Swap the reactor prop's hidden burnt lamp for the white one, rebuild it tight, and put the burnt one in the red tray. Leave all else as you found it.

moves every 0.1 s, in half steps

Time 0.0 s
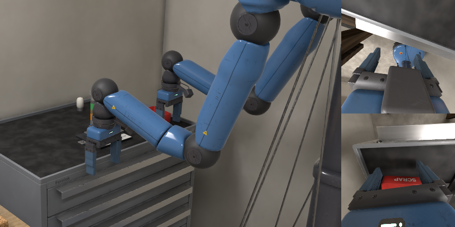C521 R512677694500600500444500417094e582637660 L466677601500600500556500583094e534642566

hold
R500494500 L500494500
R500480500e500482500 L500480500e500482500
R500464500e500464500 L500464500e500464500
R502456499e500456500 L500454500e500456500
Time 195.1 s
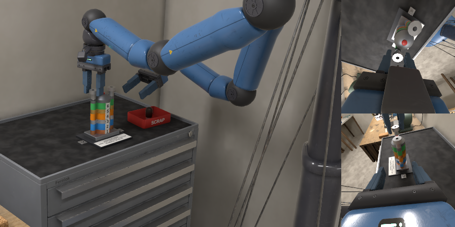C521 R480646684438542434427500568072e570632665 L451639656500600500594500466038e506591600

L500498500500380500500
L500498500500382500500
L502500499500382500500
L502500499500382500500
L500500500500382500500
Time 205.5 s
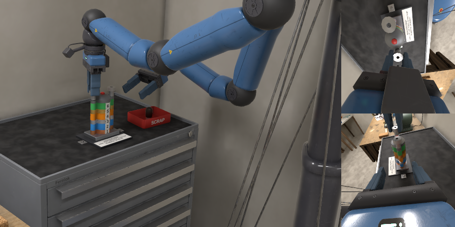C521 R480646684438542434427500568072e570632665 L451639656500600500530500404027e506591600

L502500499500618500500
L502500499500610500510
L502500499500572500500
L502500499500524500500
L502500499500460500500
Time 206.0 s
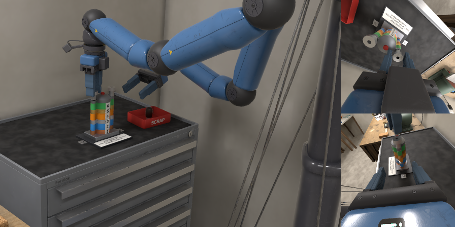C521 R480646684438542434427500568072e570632665 L451639656500600500470500405037e507591600

L500498500500406500500
L500498500500384500500
L500498500500382500500
L500498500500382500500
L500498500500382500500
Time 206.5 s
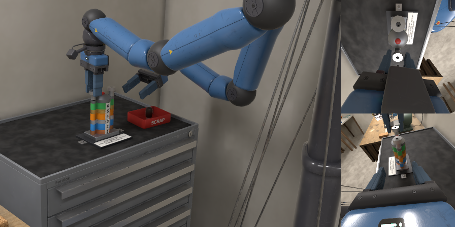C521 R480646684438542434427500568072e570632665 L451639656500600500570500429037e506591600

L500500500500382500500
L500500500500382500500
L500498500500382500500
L500498500500382500500
L500498500500382500500
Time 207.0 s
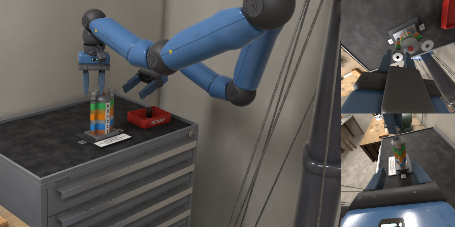C521 R480646684438542434427500568072e570632665 L451639656500600500595500532037e506591600

L502500499500382500500
L502500499500382500500
L500500500500382500500
L500498500500382500500
L500498500500382500500
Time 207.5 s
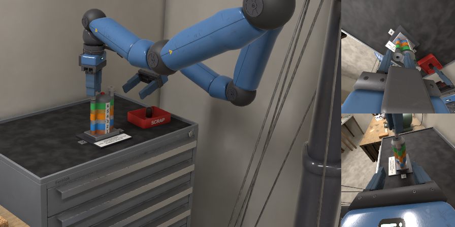C521 R480646684438542434427500568072e570632665 L451639656500600500512500599037e506591600

L500500500500382500500
L502500499500382500500
L502498499500382500500
L500498500500382500500
L500500500500380500500
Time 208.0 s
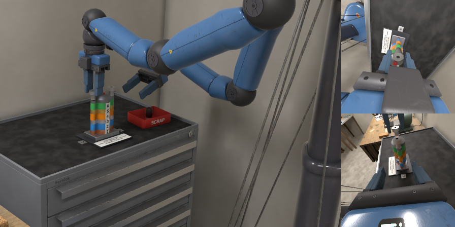C521 R480646684438542434427500568072e570632665 L451639656500600500423500563037e506591600

L500500500500380500500
L500500500500382500500
L500498500500390500479
L502498499501428502500
L500498500501468502500
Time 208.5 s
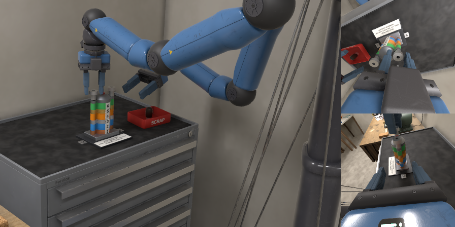C521 R480646684438542434427500568072e570632665 L451639656500600500404500471037e507591600

hold
hold
hold
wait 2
L502500499500550500500
L502500499500600500500
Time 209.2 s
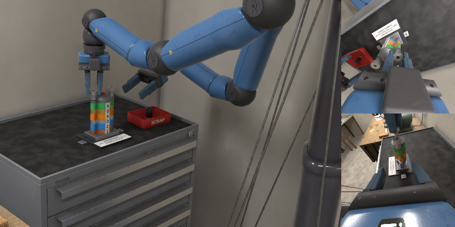C521 R480646684438542434427500568072e570632665 L450639656500600500400500492026e507592600

L502500499500616500500
L502500499500618500500
L502500499500618500500
L502500499500618500500
L502500499500620500500
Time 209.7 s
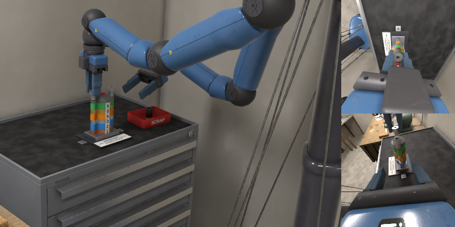C521 R480646684438542434427500568072e570632665 L451639656500600500440500580026e506591600

L502500499500620500500
L502500499500618500500
L502500499500618500500
L502500499500618500500
L502500499500618500500
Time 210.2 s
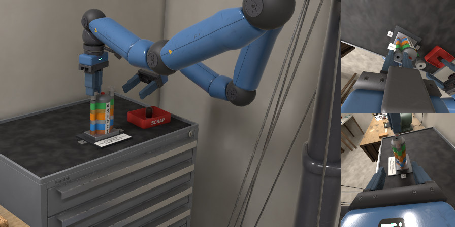C521 R480646684438542434427500568072e570632665 L451639656500600500556500583026e506591600

L502500499500618500500
L502500499500620500500
L502500499500618500500
L502500499500618500500
L502500499500618500500
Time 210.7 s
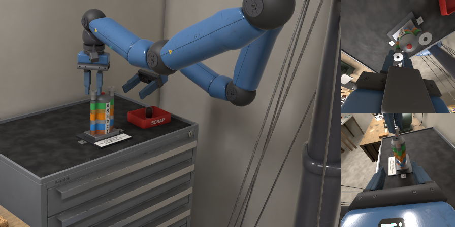C521 R480646684438542434427500568072e570632665 L451639656500600500600500497026e506591600

L502500499500620500500
L502500499500618500500
L502500499500618500500
L502500499500620500500
L502500499500618500500
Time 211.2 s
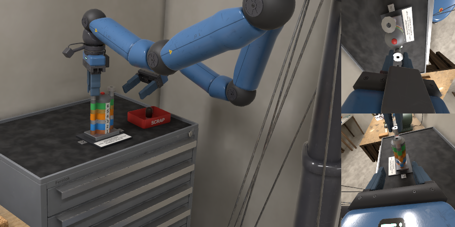C521 R480646684438542434427500568072e570632665 L450639656500600500529500404026e506591600

L502500499500618500500
L502500499500610500511
L502500499500572500500
L502500499500524500500
L500498500500460500500
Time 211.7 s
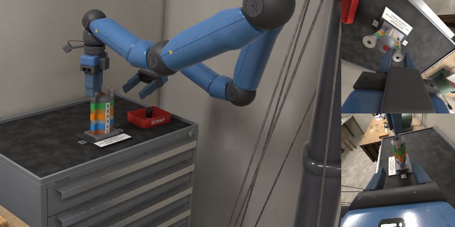C521 R480646684438542434427500568072e570632665 L451639656500600500470500405037e507592600

L500498500500406500500
L500498500500384500500
L500498500500382500500
L500498500500382500500
L500500500500382500500
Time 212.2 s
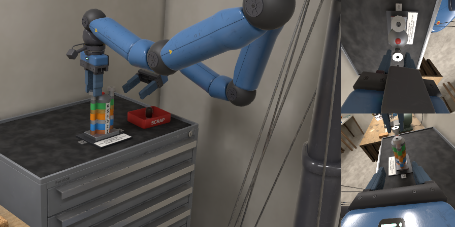C521 R480646684438542434427500568072e570632665 L451639656500600500562500421037e506591600

L500500500500382500500
L500498500500382500500
L500498500500382500500
L502498499500380500500
L502500499500382500500
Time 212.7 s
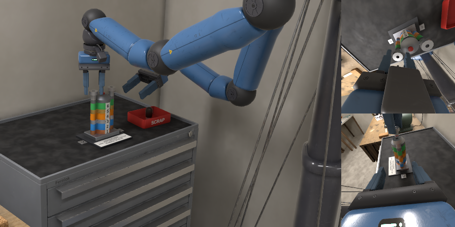C521 R480646684438542434427500568072e570632665 L451639656500600500595500532037e506591600

L500500500500382500500
L500500500500382500500
L500498500500382500500
L502498499500380500500
L500498500500382500500
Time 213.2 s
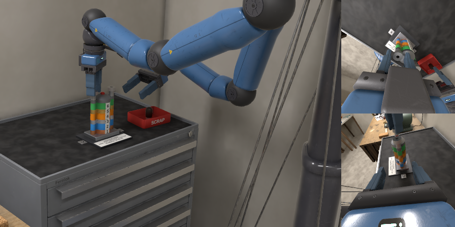C521 R480646684438542434427500568072e570632665 L451639656500600500512500599037e506591600

L500500500500382500500
L500500500500382500500
L502500499500382500500
L502498499500382500500
L500498500500382500500
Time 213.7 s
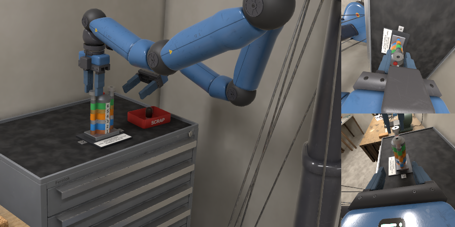C521 R480646684438542434427500568072e570632665 L451639656500600500416500554037e506591600

L500500500500382500500
L500500500500380500500
L500500500500390500479
L500498500500428500500
L502498499500470500500
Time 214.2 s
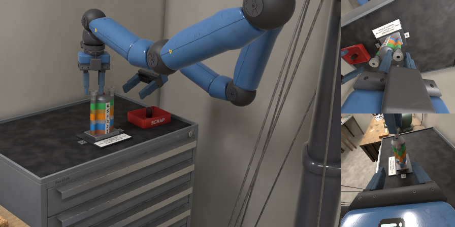C521 R480646684438542434427500568072e570632665 L451639656500600500405500469029e506591600

L502498499500492500500
L502500499
L502500499500500500500
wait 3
L502500499500542500500
L502500499500586500500
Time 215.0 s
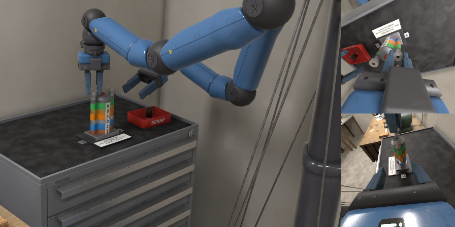C521 R480646684438542434427500568072e570632665 L450639656500600500402500479025e506591600

L502500499500600500500
L502500499500602500500
L502500499500602500500
L502500499500602500500
L502500499500602500500
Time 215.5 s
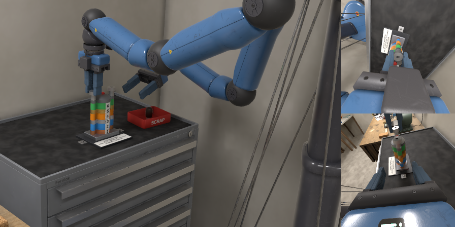C521 R480646684438542434427500568072e570632665 L451639656500600500427500568025e506591600

L502500499500600500500
L502500499500600500500
L502500499500602500500
L502500499500602500500
L502500499500602500500
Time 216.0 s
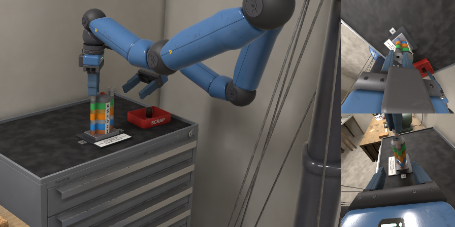C521 R480646684438542434427500568072e570632665 L451639656500600500514500599025e506591600

L502500499500602500500
L502500499500600500500
L502500499500600500500
L502500499500602500500
L502500499500602500500
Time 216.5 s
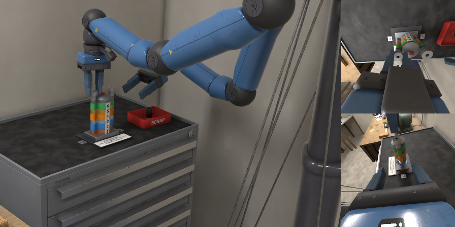C521 R480646684438542434427500568072e570632665 L451639656500600500589500545025e507591600

L502500499500602500500
L502500499500602500500
L502500499500598500500
L502500499499574498500
L502500499499548498500
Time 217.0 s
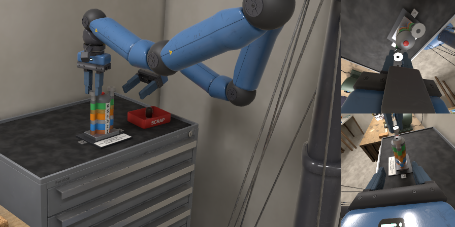C521 R480646684438542434427500568072e570632665 L450639656500600500594500465025e507591600

L502500499500536500500
L500500500500498500500
hold
hold
hold
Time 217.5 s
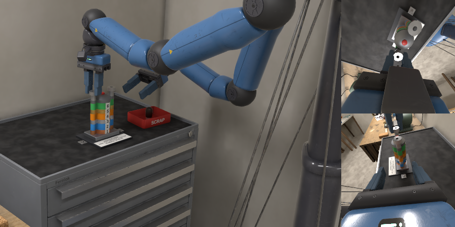C521 R480646684438542434427500568072e570632665 L450639656500600500589500455025e506591600

hold
L500500500500498500520
hold
hold
hold
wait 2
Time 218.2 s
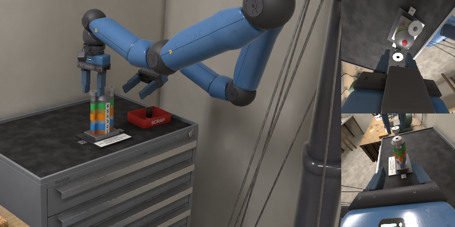C521 R480646684438542434427500568072e570632665 L450639656500600500590500455045e506591600

L502496499
L502484499
L502470499500498500540
L511462491506488506540
L525460479513474511540
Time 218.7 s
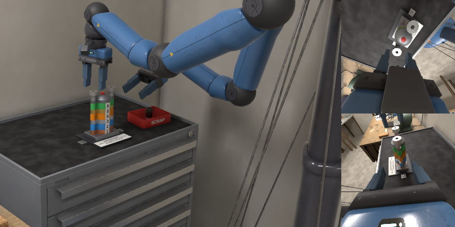C521 R480646684438542434427500568072e570632665 L452633655497600503592504462049e507593599

L538470470522466515540
L540476466528462517538
L546480463530458517500
L553476456533448514500
L562474451537444509500
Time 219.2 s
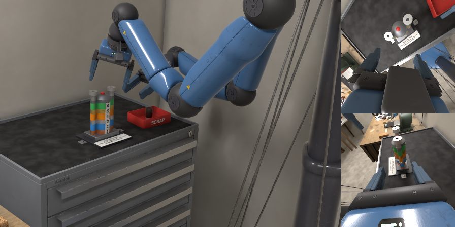C521 R480646684438542434427500568072e570632665 L465625645476594525597523506094e522615585

L562474451537446505500
L555476455533452502500
L540482466526464501500
L527488478519478501500
L513496490511490499500
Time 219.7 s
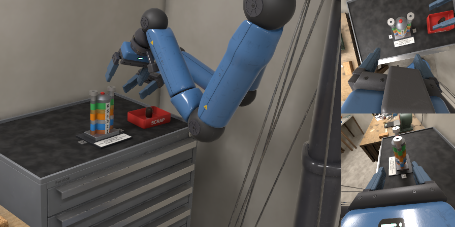C521 R480646684438542434427500568072e570632665 L476620635463585538588519543094e536627572

hold
hold
hold
hold
hold
hold
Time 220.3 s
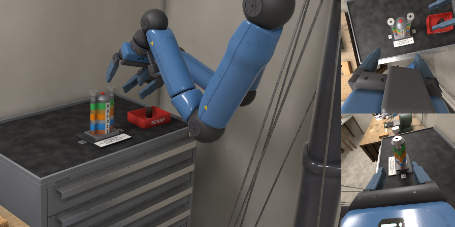C521 R480646684438542434427500568072e570632665 L476620635464585538588518544094e536627572

hold
hold
hold
hold
hold
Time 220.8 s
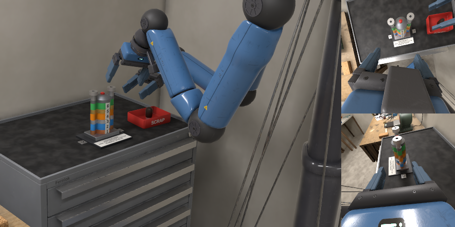C521 R480646684438542434427500568072e570632665 L476620636464585538588518544094e536627572

hold
hold
hold
hold
hold
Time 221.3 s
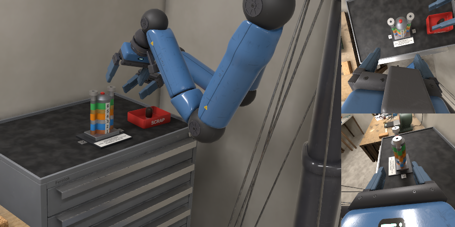C521 R480646684438542434427500568072e570632665 L476620635464585538588518544094e536627572

done
